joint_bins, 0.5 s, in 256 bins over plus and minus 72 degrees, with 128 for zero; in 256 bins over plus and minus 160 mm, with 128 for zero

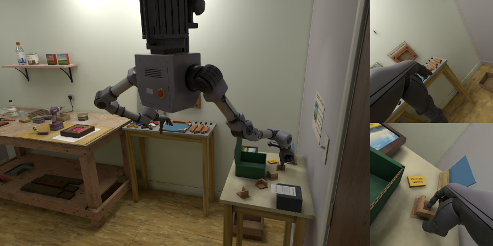R joints 31 8 44 15 -49 -23, 592 -349 31, -15 -9 -98, 97 20 -17, 19, tips 15 22 124, 23 70 126, 5 43 74, -11 40 66, -27 37 60. L joints -50 50 115 -31 -27 85, 319 430 173, 26 4 -97, -95 -17 -26, 96, tips 15 12 123, 26 -105 124, 5 -106 125, -16 -106 122, -40 -102 103. Torso joints 748. Base. Camera -806 -951 811, 65 68 -32, 71 -70 -4

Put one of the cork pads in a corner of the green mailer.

128 128 128 128 128 128 16 127 134 128 127 119 128 128 128 128 128 128 128 128 128 128 128 128 128 128 128 128 255 128 128 128 128 128 128 128 128 128 128 128 128 128 128 128 128 128 128 128
